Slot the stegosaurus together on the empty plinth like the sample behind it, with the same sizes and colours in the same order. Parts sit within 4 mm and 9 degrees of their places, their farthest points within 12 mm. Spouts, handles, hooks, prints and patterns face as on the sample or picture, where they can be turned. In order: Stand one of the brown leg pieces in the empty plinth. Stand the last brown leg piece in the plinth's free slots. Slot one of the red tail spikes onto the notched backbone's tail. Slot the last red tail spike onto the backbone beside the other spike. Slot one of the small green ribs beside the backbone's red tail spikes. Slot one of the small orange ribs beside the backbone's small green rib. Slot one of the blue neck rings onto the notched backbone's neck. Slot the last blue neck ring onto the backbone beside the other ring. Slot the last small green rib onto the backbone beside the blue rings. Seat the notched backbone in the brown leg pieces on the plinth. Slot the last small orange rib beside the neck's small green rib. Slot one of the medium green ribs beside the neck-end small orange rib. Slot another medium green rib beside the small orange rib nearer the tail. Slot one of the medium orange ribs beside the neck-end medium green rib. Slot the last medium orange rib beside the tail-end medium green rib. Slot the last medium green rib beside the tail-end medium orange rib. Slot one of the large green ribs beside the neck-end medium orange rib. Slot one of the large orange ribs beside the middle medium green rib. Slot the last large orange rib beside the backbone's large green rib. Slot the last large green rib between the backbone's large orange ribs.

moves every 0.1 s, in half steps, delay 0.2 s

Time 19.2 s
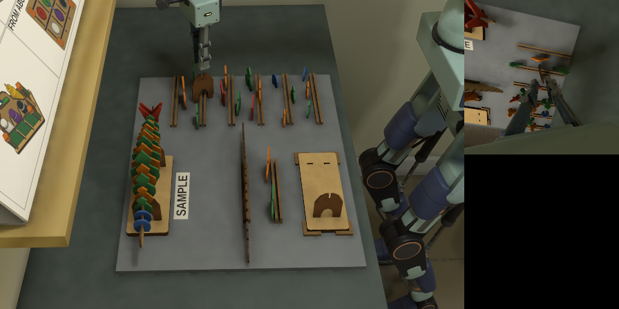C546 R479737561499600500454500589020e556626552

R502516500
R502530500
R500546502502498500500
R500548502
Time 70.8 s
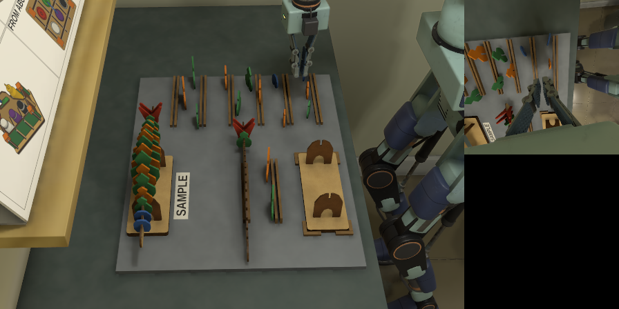C546 R541742559500600500599500514008e586601536

R519522525502516500500
R511516512
hold
hold
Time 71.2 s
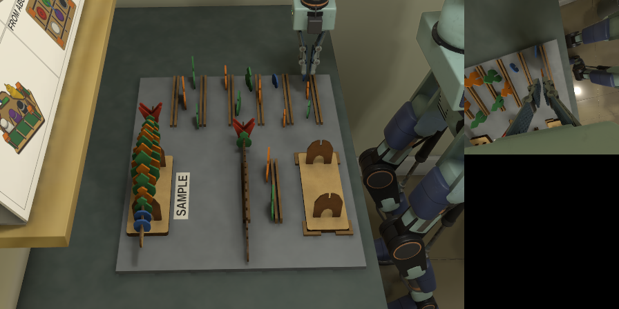C546 R545746565501600500600499500008e584603538

hold
R502508498500500500512
R502520498
R503534495
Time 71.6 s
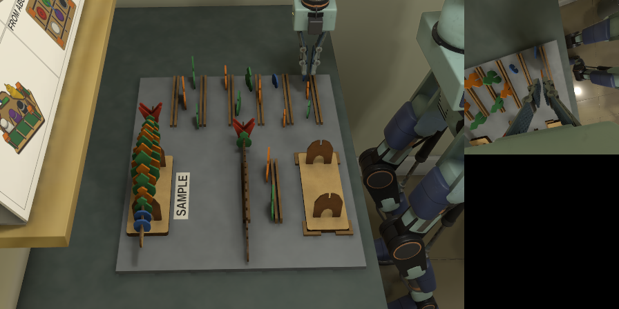C546 R545747565501600500600499500009e583603538

R503542495500498500500
R502536498
R500524500
R500512500
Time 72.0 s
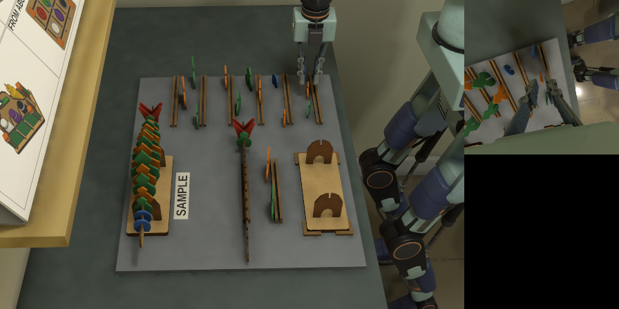C546 R546755564501600500600499501020e577607539

hold
hold
R500500500500500500480
hold
hold
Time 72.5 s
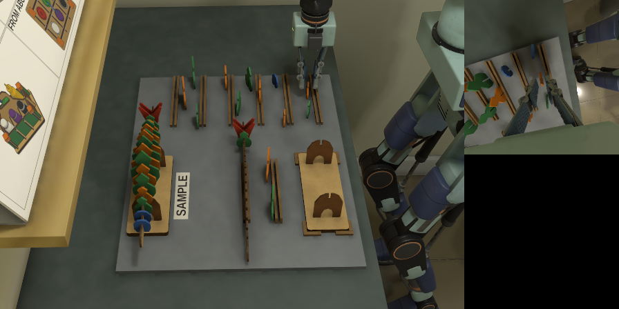C546 R546757564501600500600499501020e576608540

hold
hold
hold
R500496500
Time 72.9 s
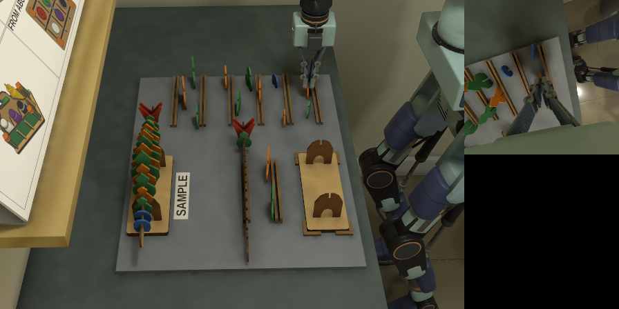C546 R546757564501600500600499501003e575608540

R500484500
R500470498500498500500
R491458486500488500500
R480454471500476500500e535482472
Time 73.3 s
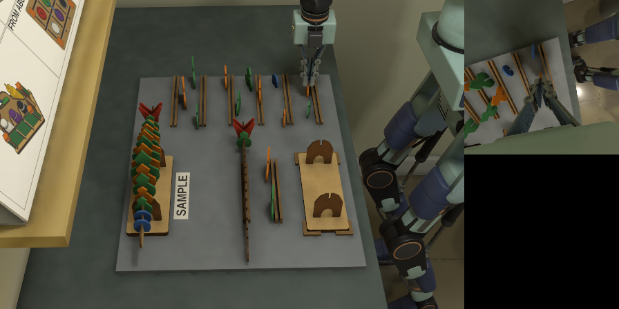C546 R545753564501600500600499501003e579606539

R470458463500466500500
R467470458500462500500
R467476456500462500500
R469480455500462500500
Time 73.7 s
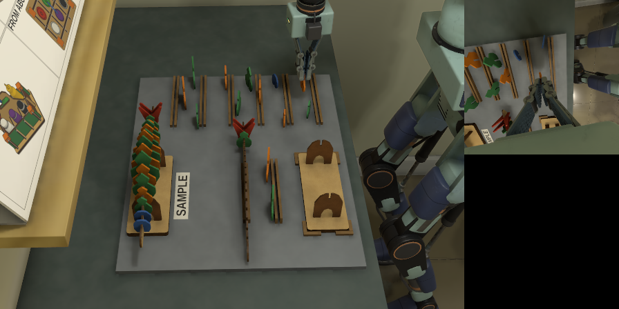C546 R540744556500600500597500524003e585603534

R466482454498462500500
R466484454498462500500
R464486454498462500500
R464488452500462500500
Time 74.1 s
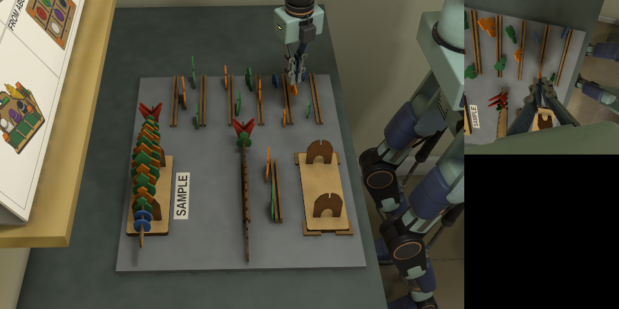C546 R533740546501600500586500551003e586602532

R466488452500462500500
R466488454498462500500
R466488454498462500500
R464490454498462500500
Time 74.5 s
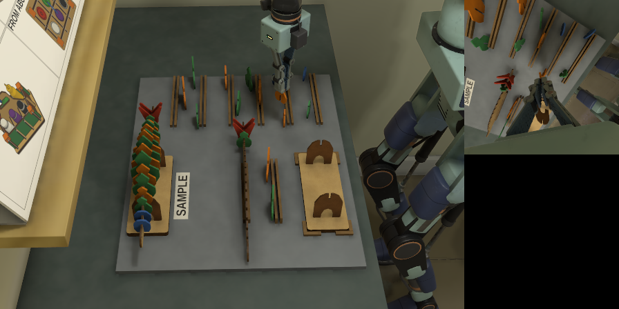C546 R525737536501600500568500574003e585604529

R464492452500462502500
R466492454500464502500
R466492452498462500500
R464496454498462500500
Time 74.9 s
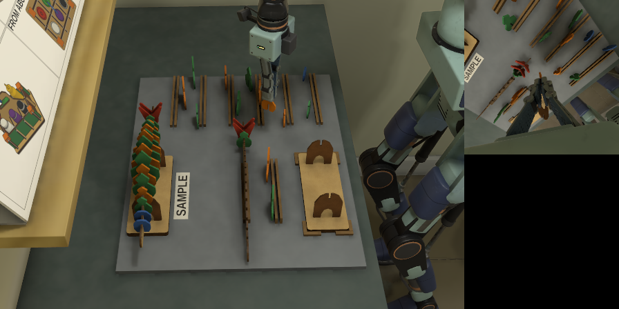C546 R517735526500600500544500590003e582607527

R462498453498462500500
R466502452500462500500
R466510454500464502500
R467520458498466502500
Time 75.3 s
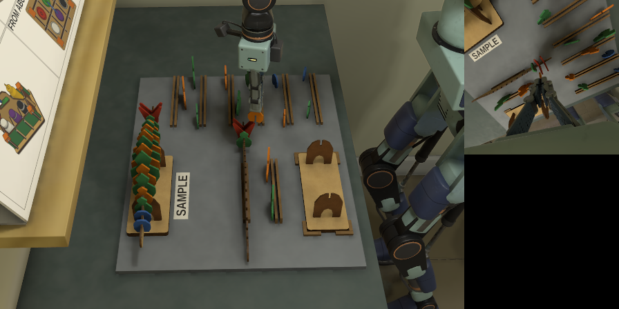C546 R509735515501600500516500599003e577611525

R478528472498478500500
R489530486500490500500
R497518495
hold
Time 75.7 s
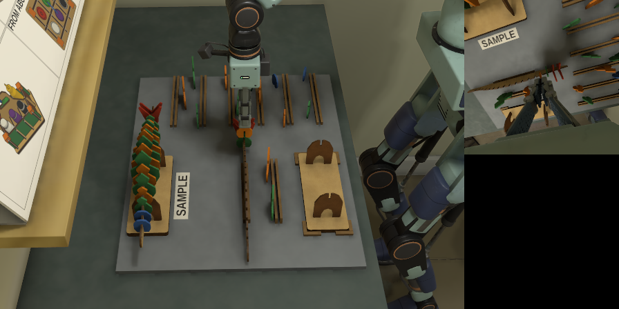C546 R504740509501600500498500600003e572617522

hold
hold
hold
R502502502502500500500
R503502504504500501500
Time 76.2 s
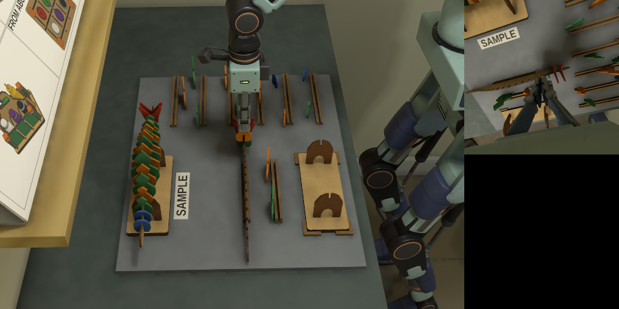C546 R504741509501600500498500600003e571617522

hold
hold
R500502500
R500504500
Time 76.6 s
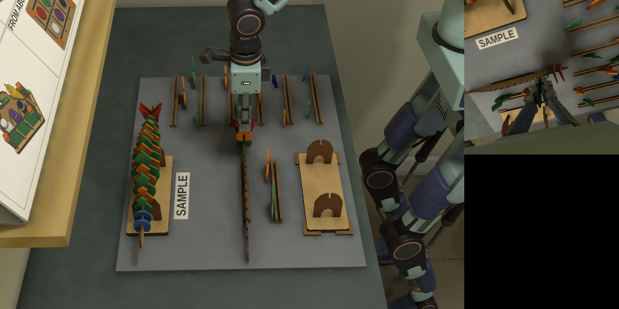C546 R505741509500600501498499600003e572617521

R500506500502500500500
R500508500
R500510500
R500512500
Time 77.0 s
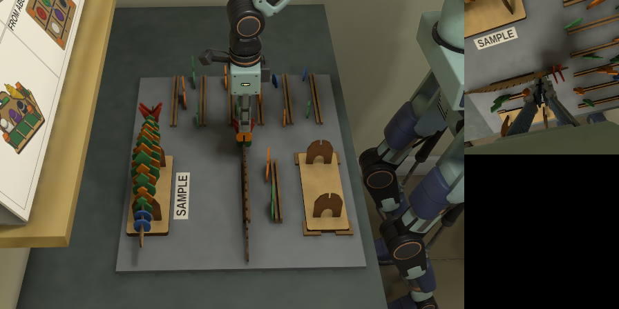C546 R505742509500600502498498600003e571618521

R502512500
R500512500
R500512500
R500510500
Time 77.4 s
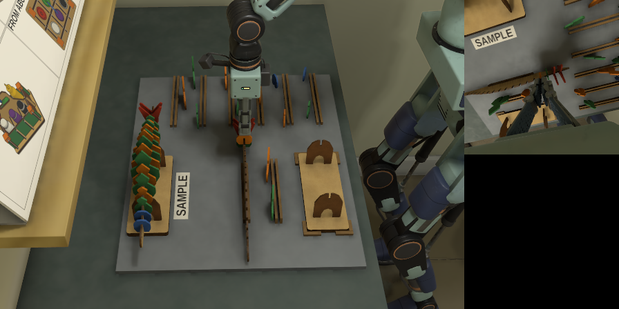C546 R505745509500600502498498600003e571619520

R500510500
hold
hold
hold
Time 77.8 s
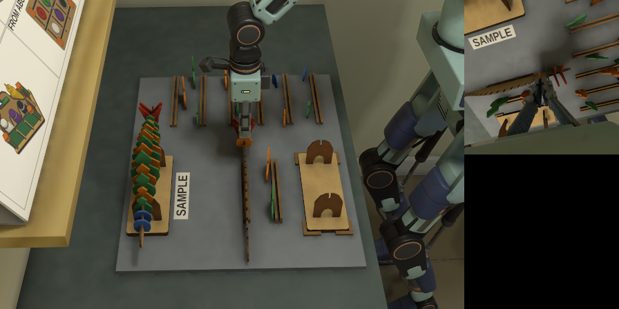C546 R505747509500600502498498600003e570620520

R500502502
R501500504494500501500
R502500508490500502500
R498498511488500500500
R500498508490500500500
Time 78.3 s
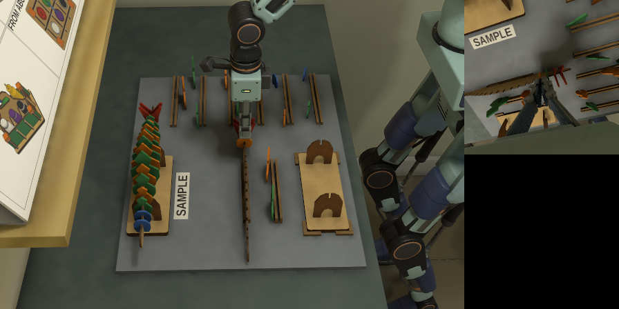C546 R505747510500600499498501600003e570618523

R498500511490500500500
R500502508490500500500
R500502510488500500500
R500502510488500500500
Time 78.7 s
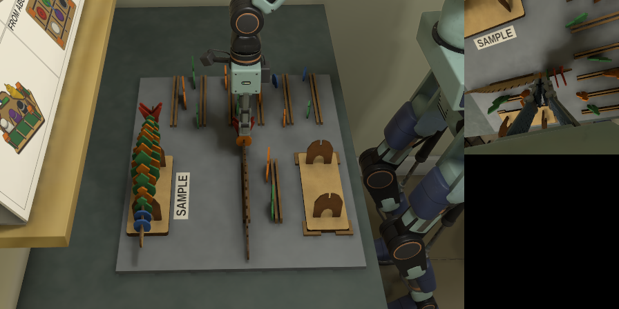C546 R505747512500600491498509600003e568617529

R500502510490500500500
R500502508489500498500
R500502508489500498500
R500504508490500500500
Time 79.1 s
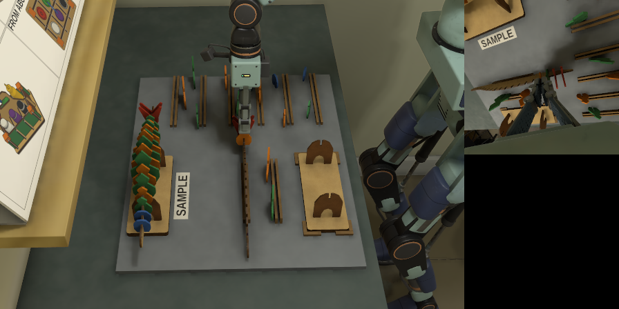C546 R505747514500598482498518598003e566617535

R501506504
R500506500
hold
hold
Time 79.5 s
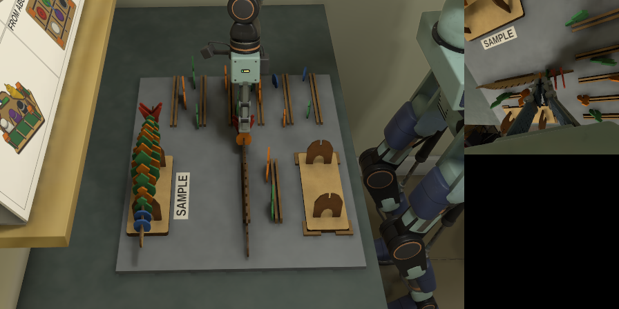C546 R505748515500597477498523597003e565617539

hold
R501504496506500499500
R501504496512500500500
R501504496514500499500
R499502496514500499500
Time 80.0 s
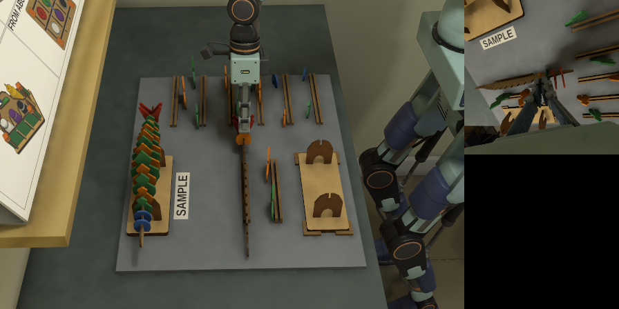C546 R505748515500598482498518598003e566617536

R499502496514500499500
R500502498515500501500
R500502498513500502500
R500502500510498500500
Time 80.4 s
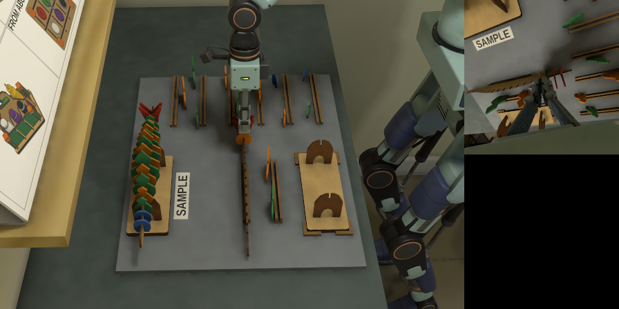C546 R505748514500600492498508600003e568618529

R499502506502500500500
R500502510492500500500e495498515
R500504512487500498500
R500504510487500498500
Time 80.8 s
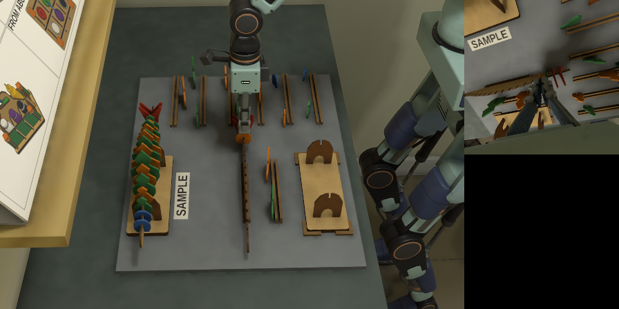C546 R505748515500600493498507600003e568618528

R500504508488500500500
R500504510488500500500
R500504510488500500500
R500504508488500500500
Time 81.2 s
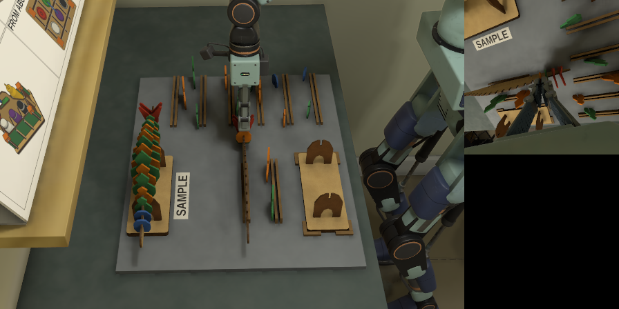C546 R505748517500599483498517599003e566617535

R498504502492500500500
R499502496
R498502492
R500502490
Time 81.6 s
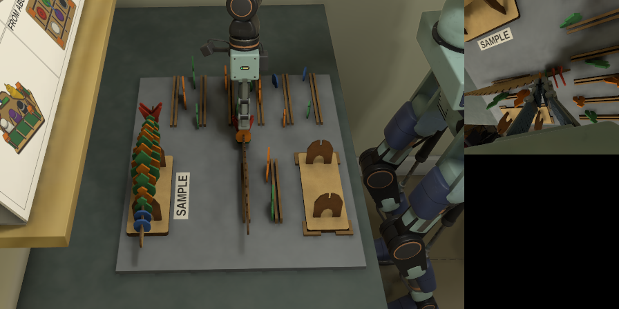C546 R504748518500597477498523597003e565617540

hold
hold
R500506498
hold
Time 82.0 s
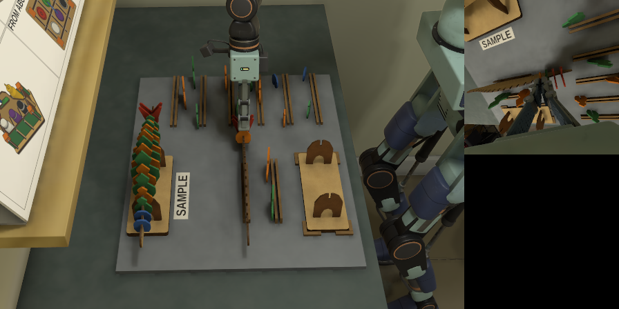C546 R504748517500597477498523597003e565617539

R500506498502500500500
R500504498508500500500
R502504498512500500500
R501502496512500500500
R500502498512500500500
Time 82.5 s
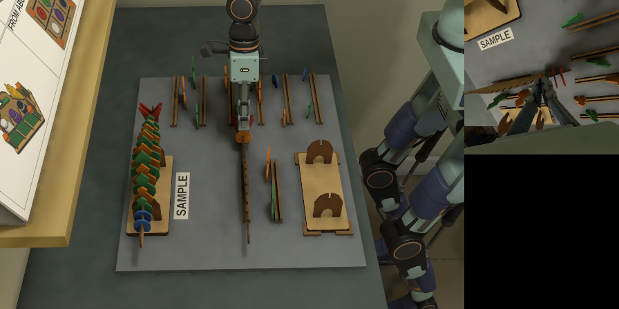C546 R504748517500598481498519598003e566617536

R501502504504500499500
R500504508494500499500
R498504511488500500500
R500504510488500500500
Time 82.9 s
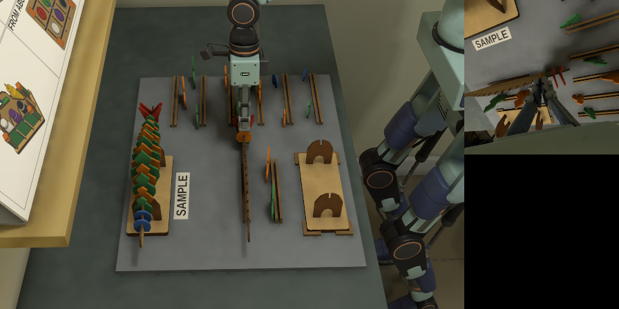C546 R505748517501599483498517599003e566617535

R501504504
R500506498
R498504492
R500504490
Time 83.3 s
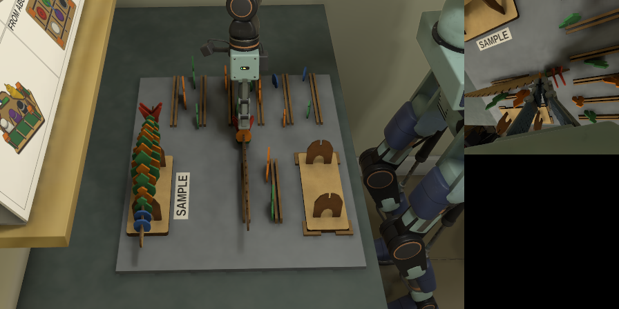C546 R504749519500598478498522598003e565617540

hold
R501506494
hold
hold
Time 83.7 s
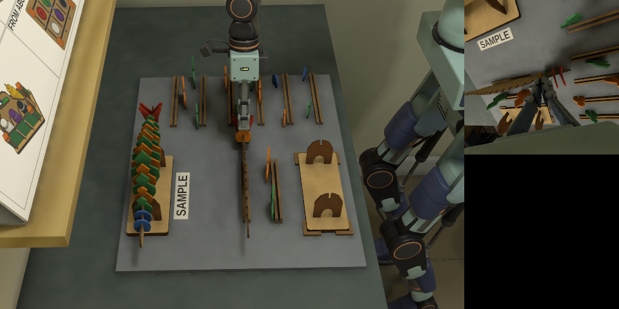C546 R504748518500598478498522598003e565617539

hold
R500506498
R500504500502500500500
R501502504
R501502506500500500500
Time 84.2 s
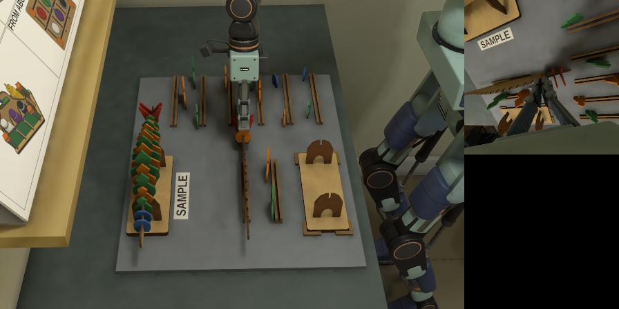C546 R504748518501598478498522598003e565617539

R499504506496500501500
R498506502
R499506496
R500506490
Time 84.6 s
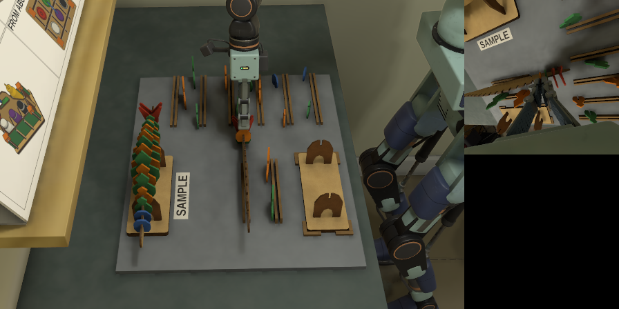C546 R504749519500597477498523597003e564617541

R500506488
R500506492
hold
hold
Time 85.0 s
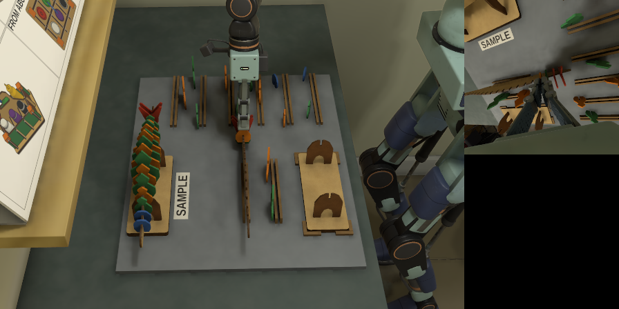C546 R504748518500597477498523597003e565617540

hold
R502504500504500499500
R502504502
R501504504500498500500
R501504504496498501500
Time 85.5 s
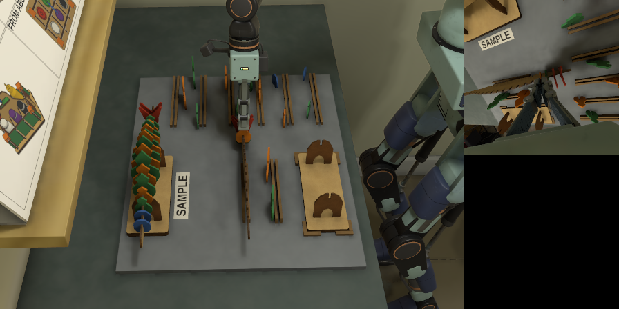C546 R504748518500598478498522598003e565617539

R500504500
R499504494
R500504490
R500506490
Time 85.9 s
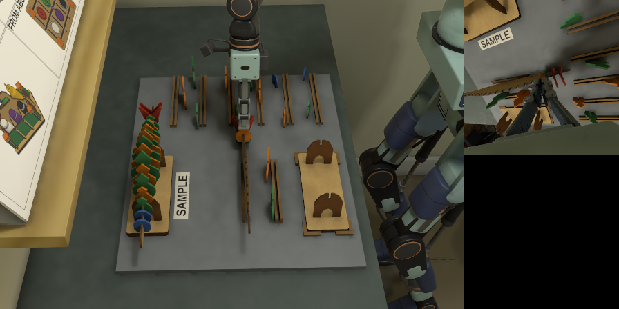C546 R504749518500597476497524597003e565617541

hold
hold
hold
hold
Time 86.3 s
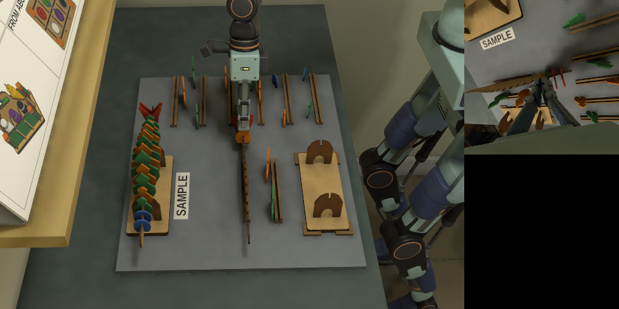C546 R504748517500597476497523597003e565617540

R502506498506500499500
R502504498510500500500
R502502498512500500500
R502502500508500500500
R498502502500500500500
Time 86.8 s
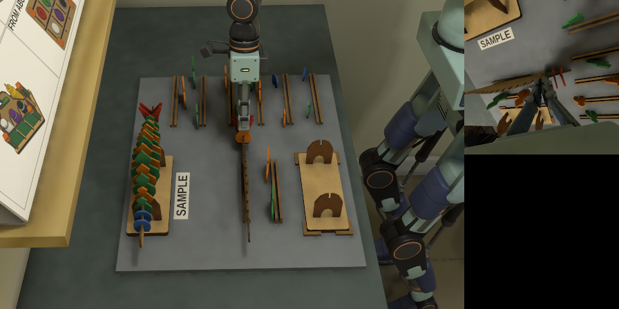C546 R504748517500598481497519598003e566617536

R499504506494500499500
R500504508492500500500
R501506506492500500500
R500508502
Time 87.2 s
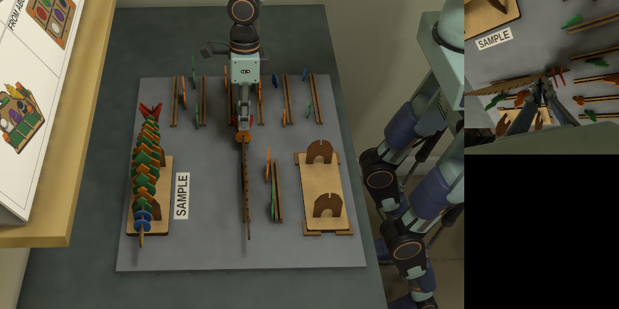C546 R504749518500598480497520598003e565617539

R499508496
R500508490
R500508488
hold
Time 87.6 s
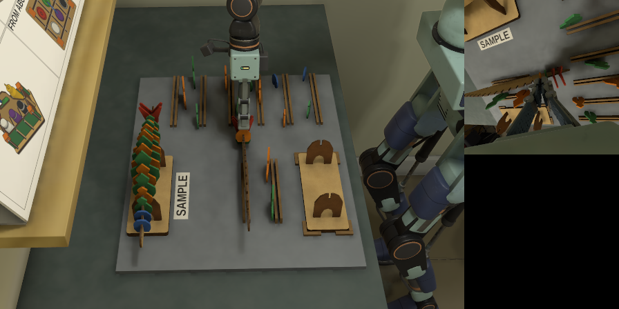C546 R504749518500597477497523597003e565617540

R501510494
hold
hold
hold
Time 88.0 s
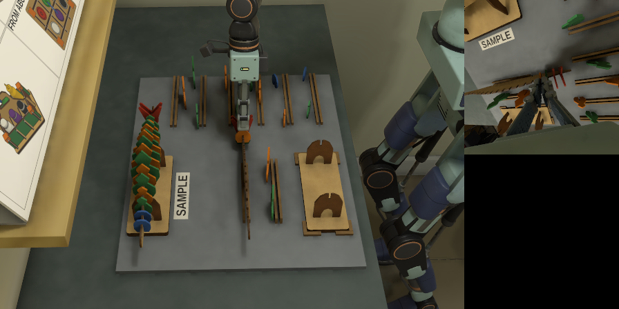C546 R504748517500597477497523597003e565617540

R502508498502500500500
R502504502504500501500
R503504504502500500500
R501504506496500501500
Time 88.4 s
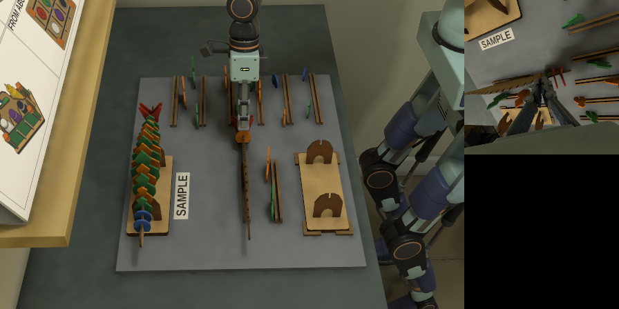C546 R504749518499598478497522598003e565617539

R498504502
R500506498498500498500
R500506492
R500508490
